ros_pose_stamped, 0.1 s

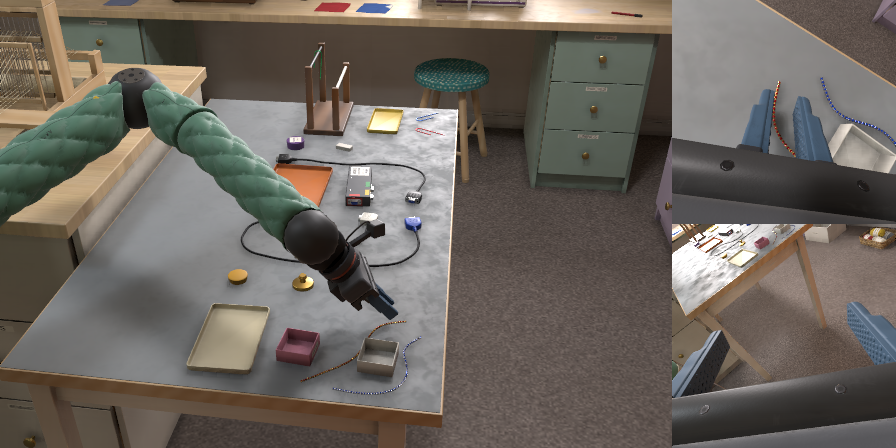R 652 -94 1019, -8 95 -30, 99 4 -14, 110. L 548 883 845, 35 51 -78, 82 -57 0, 20. Camera 1225 112 1653, -61 59 -53, 70 71 -2
right_pose: {position: {x: 0.6517, y: -0.0941, z: 1.0187}, orientation: {x: -0.590, y: -0.551, z: -0.366, w: 0.463}}
right_gripper: {position: 0.1100}
left_pose: {position: {x: 0.5478, y: 0.8828, z: 0.8447}, orientation: {x: -0.836, y: -0.438, z: -0.291, w: 0.154}}
left_gripper: {position: 0.0196}

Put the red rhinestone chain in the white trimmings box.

right_pose: {position: {x: 0.6516, y: -0.0942, z: 1.0188}, orientation: {x: -0.589, y: -0.552, z: -0.367, w: 0.463}}
left_pose: {position: {x: 0.5585, y: 0.9051, z: 0.8281}, orientation: {x: -0.836, y: -0.438, z: -0.293, w: 0.154}}
